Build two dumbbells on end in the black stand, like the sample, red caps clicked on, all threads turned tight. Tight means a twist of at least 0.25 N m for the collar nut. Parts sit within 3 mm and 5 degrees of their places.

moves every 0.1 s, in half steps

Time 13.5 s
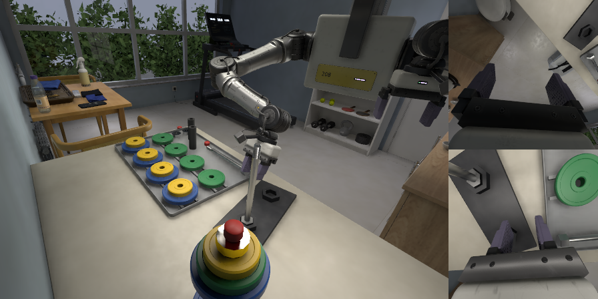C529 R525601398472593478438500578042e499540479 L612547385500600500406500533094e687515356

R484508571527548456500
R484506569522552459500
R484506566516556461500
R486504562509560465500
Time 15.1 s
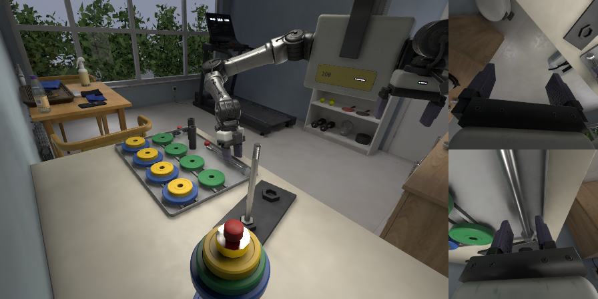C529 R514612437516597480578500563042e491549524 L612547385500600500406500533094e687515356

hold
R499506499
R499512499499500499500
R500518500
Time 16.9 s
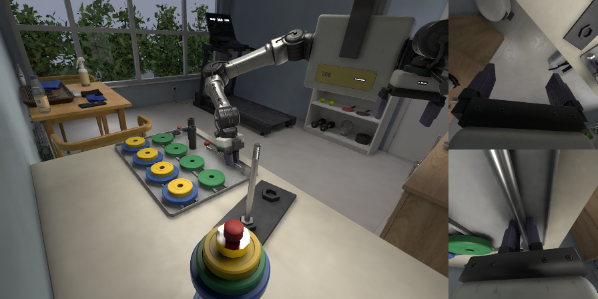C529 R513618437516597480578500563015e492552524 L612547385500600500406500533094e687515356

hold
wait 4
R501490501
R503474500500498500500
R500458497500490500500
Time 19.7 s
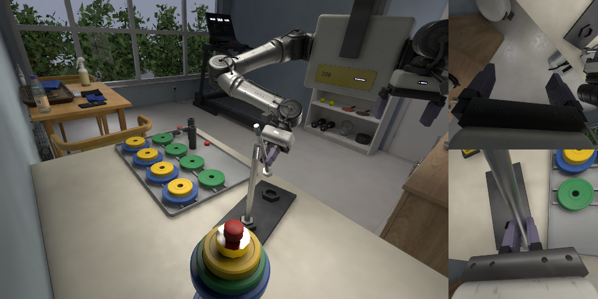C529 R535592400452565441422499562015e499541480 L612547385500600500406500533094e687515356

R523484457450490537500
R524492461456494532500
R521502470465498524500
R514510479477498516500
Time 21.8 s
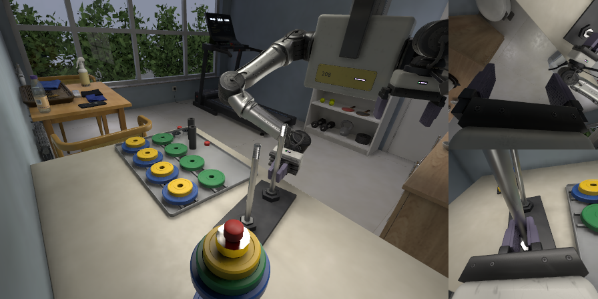C529 R541597390443521421419500558015e509554473 L612547385500600500406500533094e687515356

R500502500
R500504500
R500504500
R500504500
R500506500
R500508500500500500533
hold
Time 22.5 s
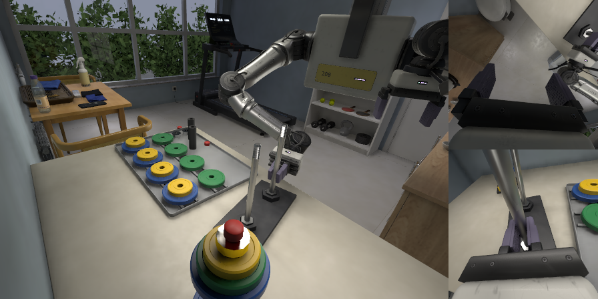C529 R541597390443522421419500559015e509554473 L611547385500600500406500533094e687515356

hold
hold
hold
hold
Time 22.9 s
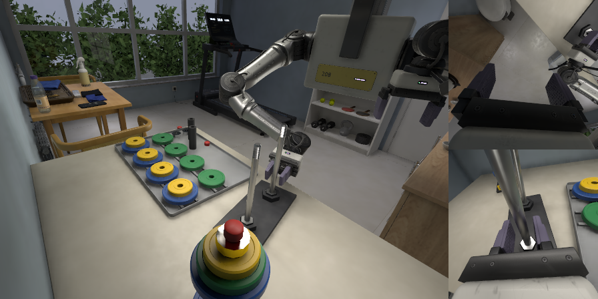C529 R541599390443522421419500559040e509554473 L612547385500600500406500533094e687515356

hold
hold
hold
hold
hold
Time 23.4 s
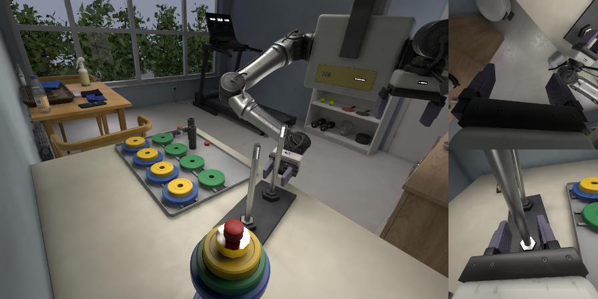C529 R541598390443522421419500559048e509554473 L612547385500600500406500533094e687515356

hold
hold
hold
hold
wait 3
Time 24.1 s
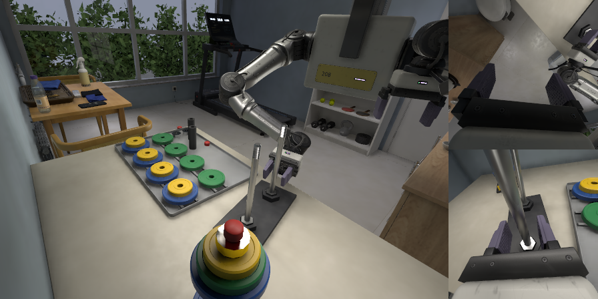C529 R541598390443522421419500559048e509554473 L612547385500600500406500533094e687515356

R508498512
R517496525
R528494542e498502504
R533490554500502500500
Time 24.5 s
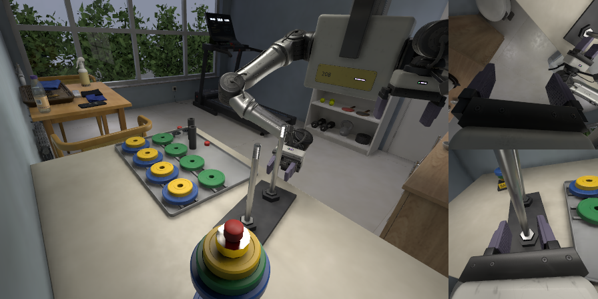C529 R545597397443522421419500559048e509555474 L612547385500600500406500533094e687515356

R514490557501506499500
R485494555503510497540
R445496550504518496540
R413498547507524493540
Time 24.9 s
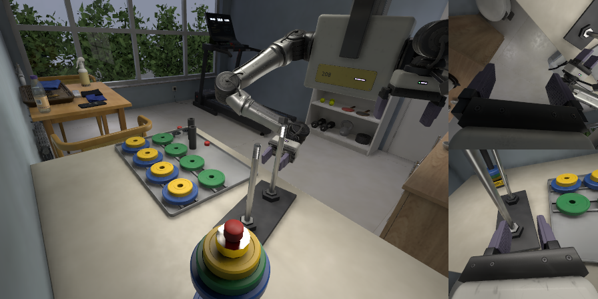C529 R539596408436525428425500567048e505555481 L612547385500600500406500533094e687515356

R391500540507528493540e458476560
R378502533508530490538e461472558
R373502518508532490500e468472548
R374500501508532490500
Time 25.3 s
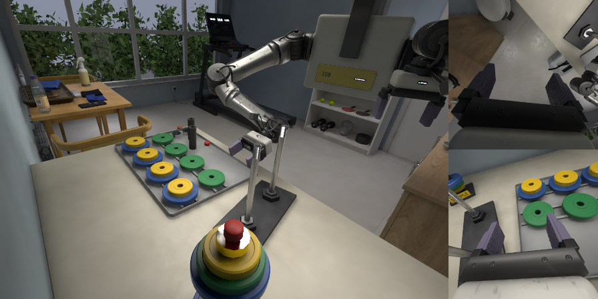C529 R512596414423534446442500582083e497550493 L612547385500600500406500533094e687515356

R379500480508532490500
R384500462506530489500
R392500444505530490500
R398500433505530490500
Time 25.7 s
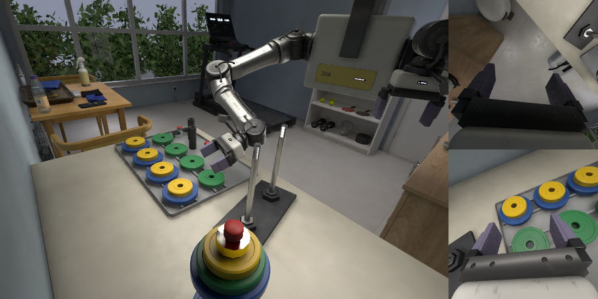C529 R487596405416542467463500593090e496547492 L612547385500600500406500533094e687515356

R410504428503530489500
R418508431503528489500
R436520445503522492500e540506434
R455530460500514494500e536506445
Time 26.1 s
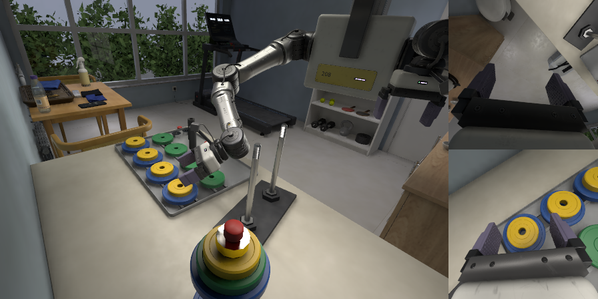C529 R470599392414549484482500598090e503547477 L612547385500600500406500533094e687515356

R477532478500508497500
R493526490
R502516496
hold
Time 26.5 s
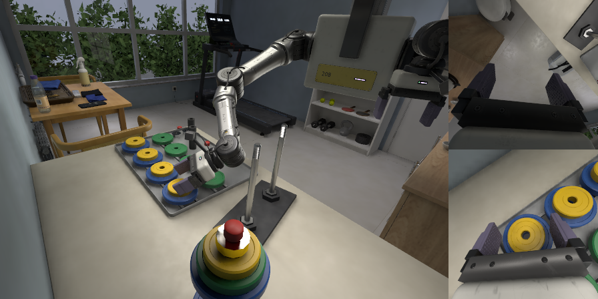C529 R468604390414550486484500599090e507549472 L612547385500600500406500533094e687515356

hold
hold
R501506499
R501514499
R501520499
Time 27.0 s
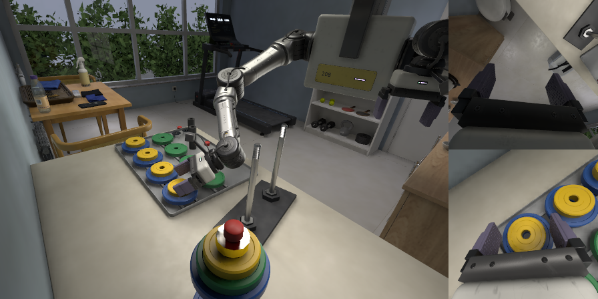C529 R469605390414550486484500599090e508550472 L612547385500600500406500533094e687515356

R501522499
R501518499
R501514499
hold
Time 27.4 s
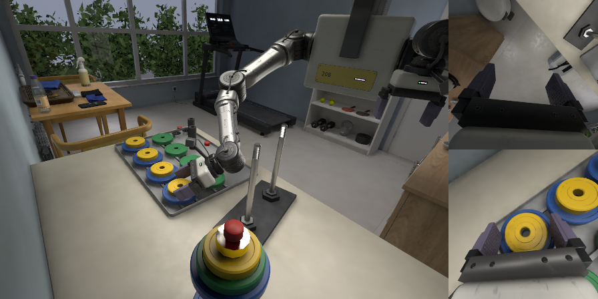C529 R469609390414549486484500599090e510552470 L612547385500600500406500533094e687515356

hold
R500504503500500497460
R500504503500500497460
R501504501500500500460
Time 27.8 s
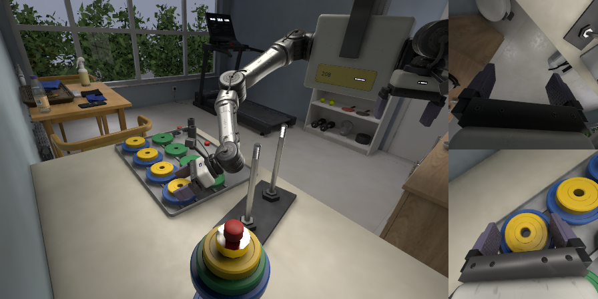C529 R469609390415550486484500599090e510552470 L612547385500600500406500533094e687515356

hold
R501504501500500500460
R501504501499500499460
R501504501499500499490
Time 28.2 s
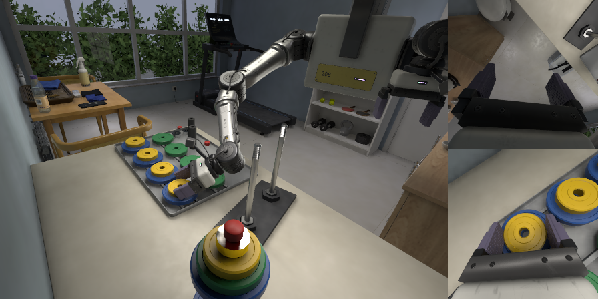C529 R469609390414550486484500599075e510552471 L611547385500600500406500533094e687515356

R501504501501500499490
R501504501501500499490
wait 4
R501488501
R501470501499498499500
R502438496500492500500
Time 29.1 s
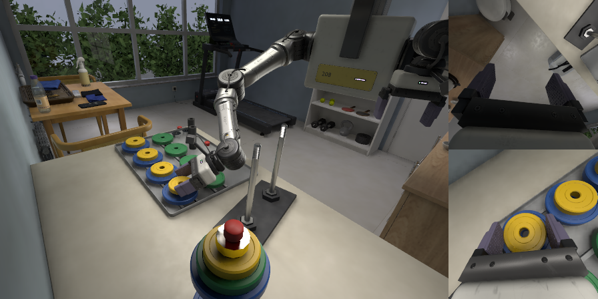C529 R469605390415550485482500598075e508551472 L612547385500600500406500533094e687515356

R505414490500482500500
R517394480499466501500
R532386473499452501500
R548384464500446500500e459428538 L500500500
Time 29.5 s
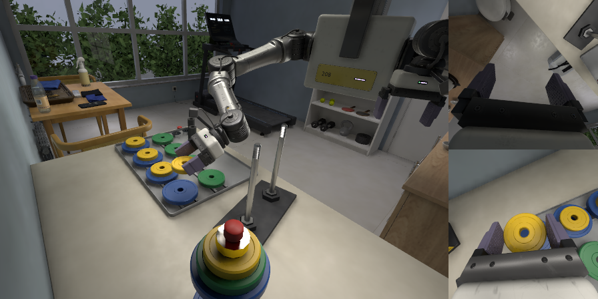C529 R475583386423550462456500590075e499540480 L612547385500600500406500533094e687515356

R559386457500444500500e469430525
R570390452499444501500e478434517
R579396450499444501500
R585402447499442501500
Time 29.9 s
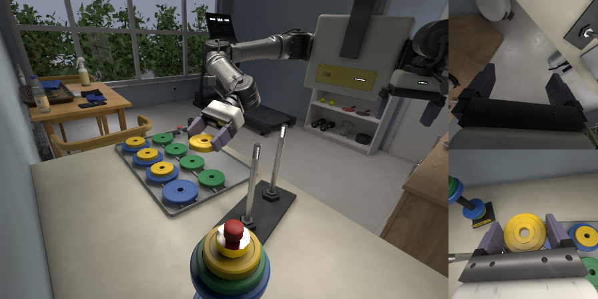C529 R490561376445550434423500564075e494526484 L612547385500600500406500533094e687515356

R590406445499442501500
R592414446500446500500
R590426447500448500500
R580448454499456501500
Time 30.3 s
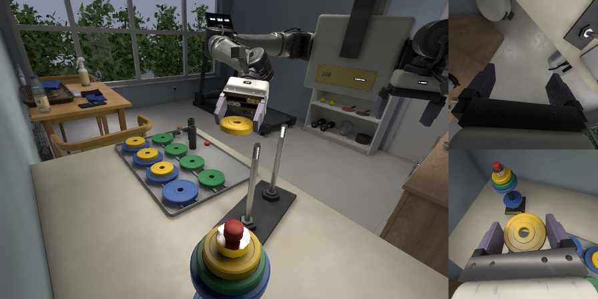C529 R509545364475550418404500529075e495515480 L612546385500600500406500533094e687515356

R568472462497464500500
R552502471499474499500
R535526482500482500500
R519532491500488500500
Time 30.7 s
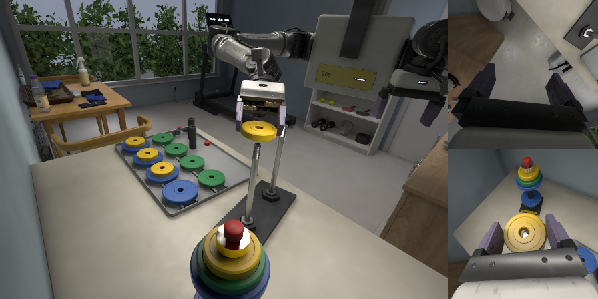C529 R520547359490550414401500512075e497514476 L612546385500600500406500533094e687515356

R507526496500494500500
R500512497
R499502499
hold
hold
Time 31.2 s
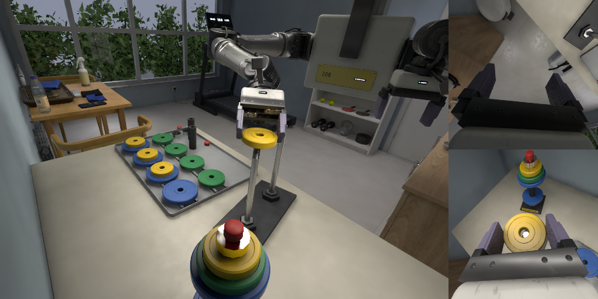C529 R520550359491550414401500510075e498516475 L612546385500600500406500533094e687515356

R499500501503500500500
R499502501
R499506501503500500500
R500510500
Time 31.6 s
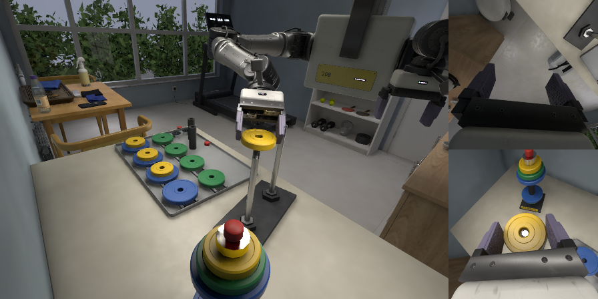C529 R520551359491552415401500510075e498515475 L612546385500600500406500533094e687515356

R499510499
R499510499
R499508501
R500504500
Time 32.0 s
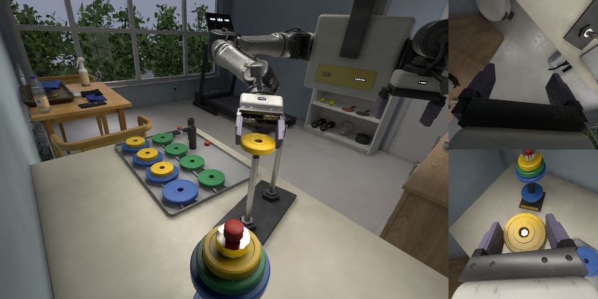C529 R520554359491552415401500510075e498517474 L612546385500600500406500533094e687515356

R500500500
hold
hold
R499510501
R499526501
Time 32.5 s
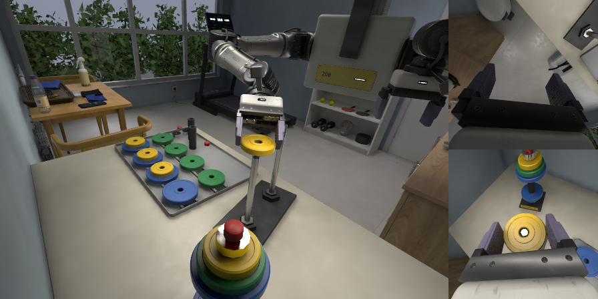C529 R520555359491552415401500510075e498518474 L612546385500600500406500533094e687515356

R500552500
R500574500
R500586500
R500592500
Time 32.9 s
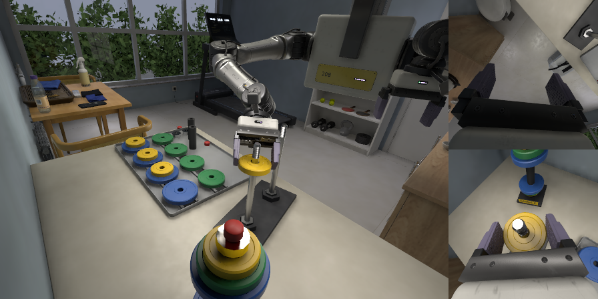C529 R520570359491552415401500510076e499528474 L612547385500600500406500533094e687515356

R500592500
R500592500
R499592501
R500590503
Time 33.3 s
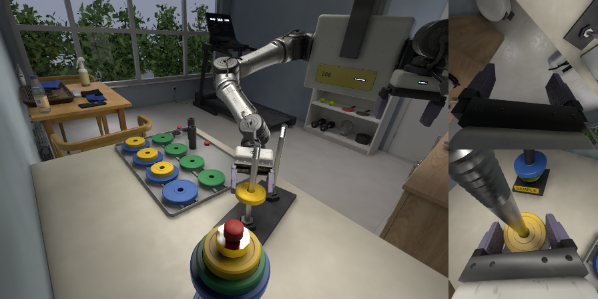C529 R520591359491552415401500510075e503542473 L612546385500600500406500533094e687515356

R501580501
R500566500
R499546501
R499526501
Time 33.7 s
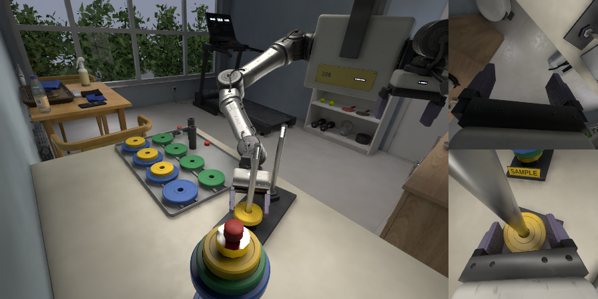C529 R520606359491552415401500510075e508552473 L612546385500600500406500533094e687515356

R499514501
R500506500
R500502500
R499502499500500500514
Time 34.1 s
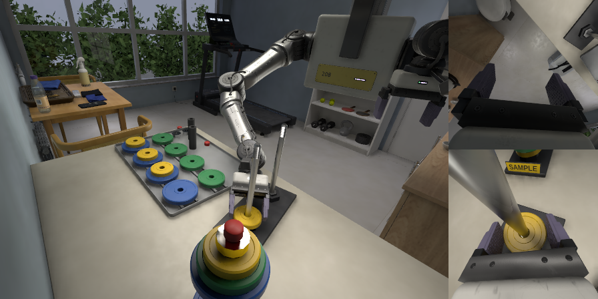C529 R520608359491552415401500510075e509554473 L612546385500600500406500533094e687515356

hold
R500502500
hold
hold
hold
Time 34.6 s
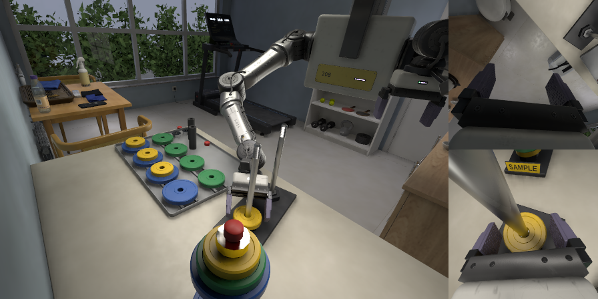C529 R520609359491552415401500510089e509554472 L612546385500600500406500533094e687515356

hold
hold
R501494513
R502486526
R499476544500502500500
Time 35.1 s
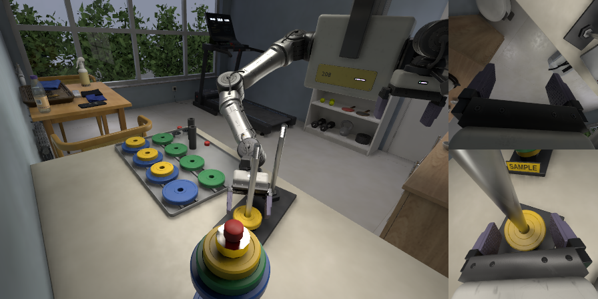C529 R520607361491552415401500510089e507554475 L612546385500600500406500533094e687515356

R495468556499508499500
R474470564499520499500
R450476564500532500500
R422482563500544500500e483518559
